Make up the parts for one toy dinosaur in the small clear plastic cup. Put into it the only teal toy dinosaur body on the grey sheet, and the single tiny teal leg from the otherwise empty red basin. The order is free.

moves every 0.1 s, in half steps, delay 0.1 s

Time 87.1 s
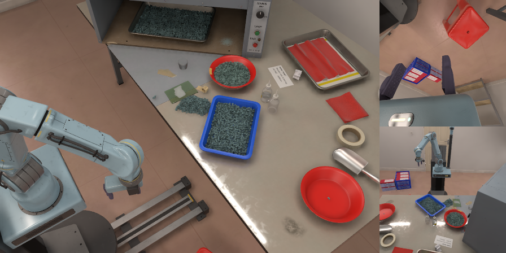C554 R455738363500600500598500521072e384647370

hold
R500496500
R500482500e500482500
R500466500e502464499
R500454500e500454500
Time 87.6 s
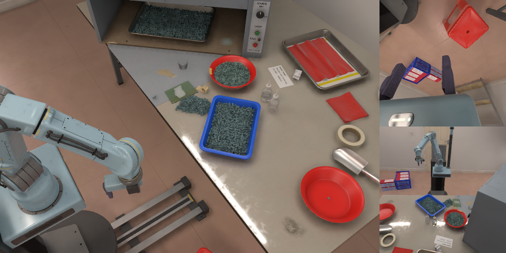C554 R455734363500600500598500520072e384643371

R500450500e497456502
R500448500e497456502
R500456500e498458501
R500460500e500460500
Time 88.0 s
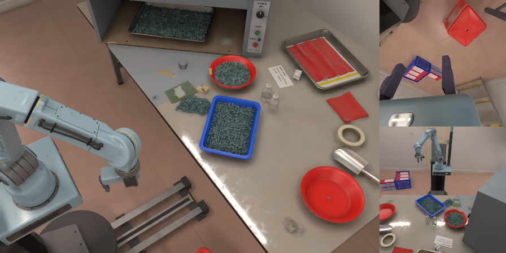C554 R455723363500600500598500520072e384633371

R500460500e500460500
R500464500e502460499
R500476500e507462496
R500490500
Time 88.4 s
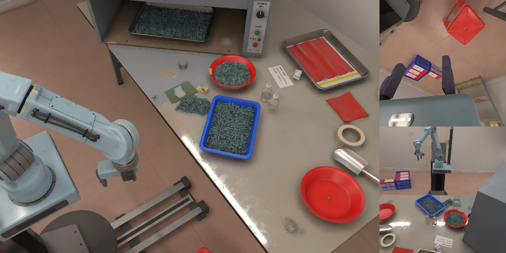C554 R455716363500600500598500521072e384625370

hold
hold
hold
hold
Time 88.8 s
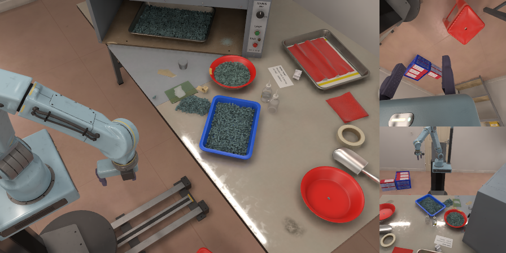C554 R455716363500600500598500520072e385624370

hold
B505500500
B512500500
B520500500
B528500500
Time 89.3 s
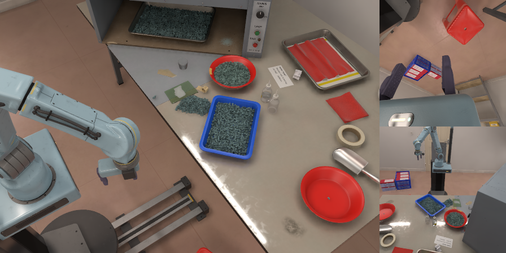C554 R457716365500600500598500520072e388624373

B536500500
B542500500
B548500500
B554500500
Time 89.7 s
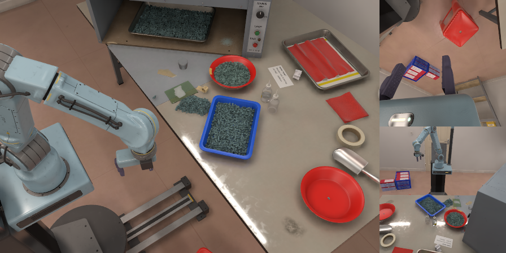C554 R471716373500600500598500520072e403624382

B559500500
B561500500
B566500500
B567500500
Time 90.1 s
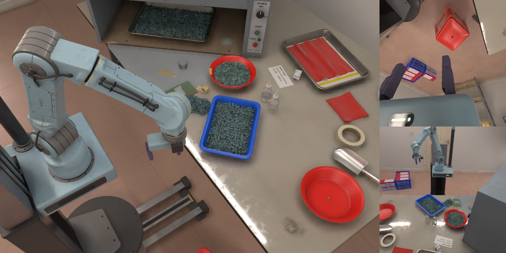C554 R492716388500600500598500520072e426624397

B568500501
B569500501
B568500500
B566499500
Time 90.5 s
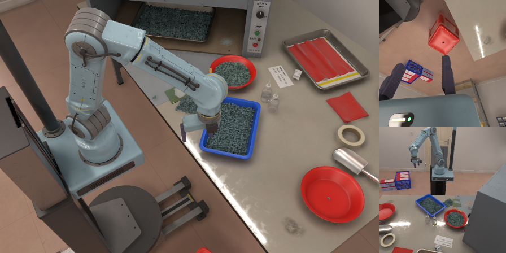C554 R518716404500600500598500521072e451624413

B563499500
B560500500
B557500500
B551500500
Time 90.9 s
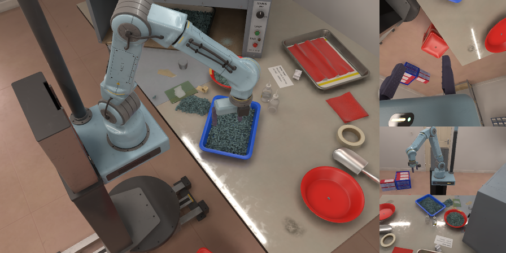C554 R541716419500600500598500521072e473624428

B544500500
B539500500
B533500500
B525500500
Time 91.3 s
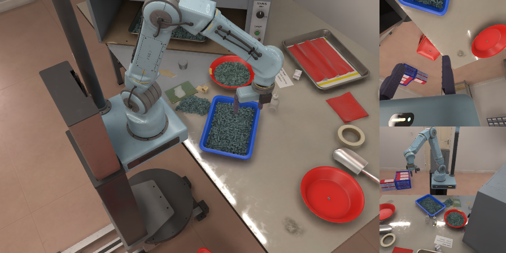C554 R557716429500600500598500521072e488624437

B517500500
B509500500
hold
hold
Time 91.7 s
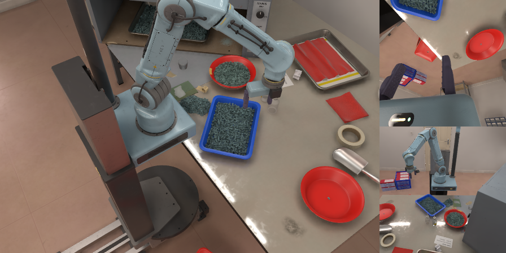C554 R562716433500600500598500521072e492624440

hold
hold
hold
R509508495497486499460
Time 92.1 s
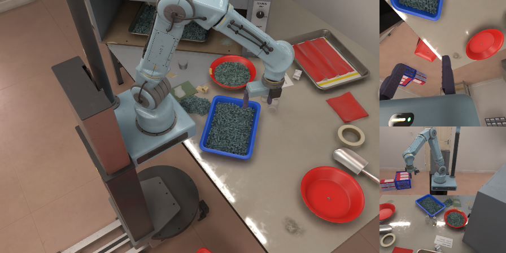C554 R562716432500600500598500521072e492624440

R520518486493468500460
R532532479487448498460
R540540473483432498465
R548544470482424497500
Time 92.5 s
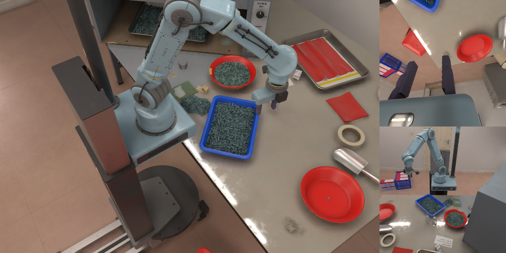C554 R568722428502600492584502554034e499627436

R548542470482424497500
R548544470480424498500
R548544470480424498500e539526468
R549542472482424497500
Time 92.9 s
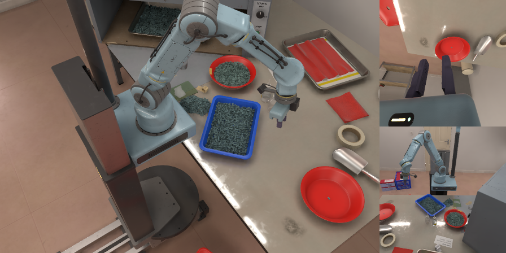C554 R579731422511598482542511590026e508632431

R548542470482424497500
R547542473482424497500
R549544472481422499500
R547544473482424506500
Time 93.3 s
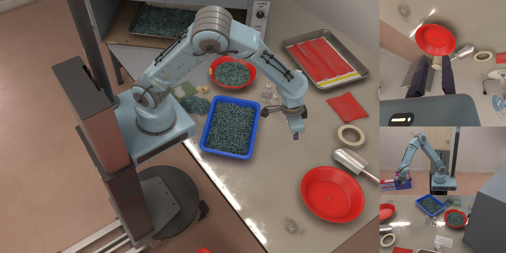C554 R589741416524595480486524596026e515639424

R545544474482428513500
R542542473482428517500
R541542472482428522500e539556455
R541542472481430523500e540560461
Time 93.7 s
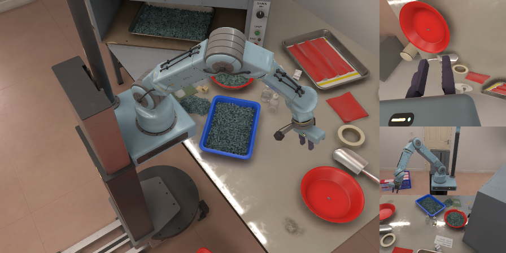C554 R599750410522596480435529570026e524650415

R541544472481428523500
R541544474481428523500
R540542473481430523500
R540544473481428523500
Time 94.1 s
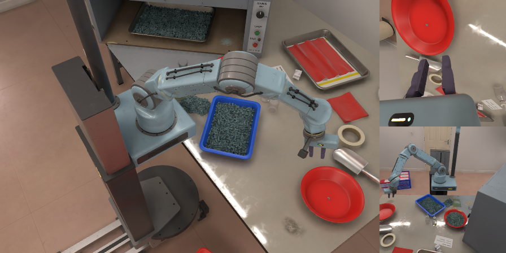C554 R607760404516596477405522523026e533663410

R539546471482426524500
R536548470482426524500
R536548470482432522500
R538554469487456514500
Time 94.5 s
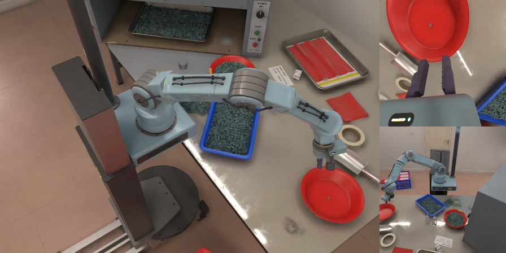C554 R616770398513595472405504468026e541676408

R540564465494480506500e532578488
R540572461498492501500e529586486
R535570461e527584491
R526554473e520564498
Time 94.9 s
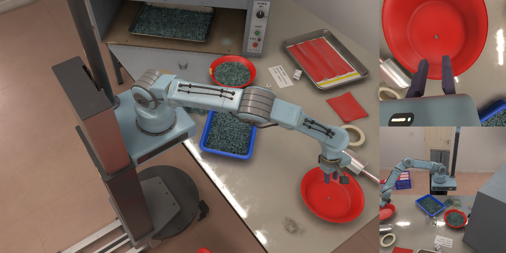C554 R624785390513595471409500459026e548694406

R514534485e513540499
R505516493e505520497
R502504496e501506497
hold
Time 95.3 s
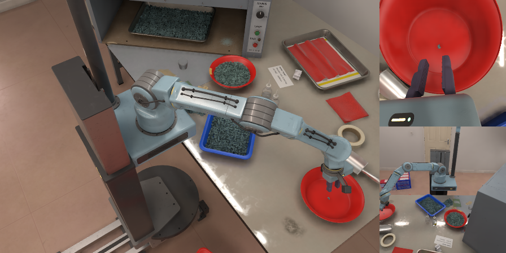C554 R626789388513595471409500459026e549700406

hold
R502510499500496500494
R502522496503492501500
R508542493504484500500
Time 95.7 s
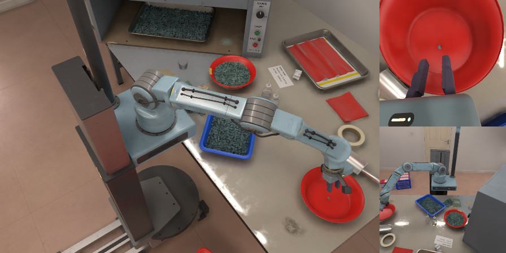C554 R627791388514595472410500456020e549701405

R510558490506480499500
R508560491507482500500
R505552493504486500500
R502536496502492499500
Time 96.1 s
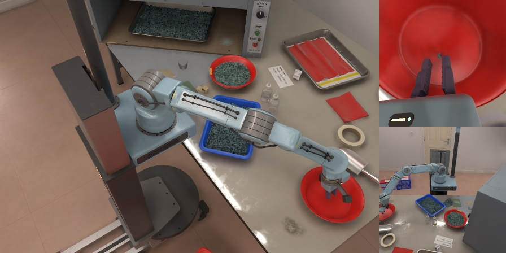C554 R628803386517596478416502445020e550713403

R502524499
R500510500
R500504500
hold
hold
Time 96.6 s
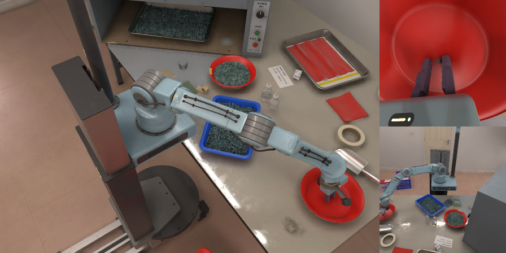C554 R629806385518596478417503444020e550715403

R500500500
R502498499
hold
R503502501
R501502502500500500487
hold
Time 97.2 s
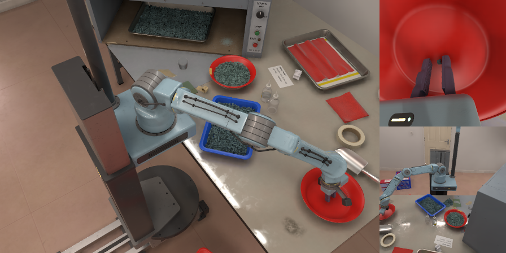C554 R629806385518596478417503444016e550716403

hold
hold
R500500500500500500497
hold
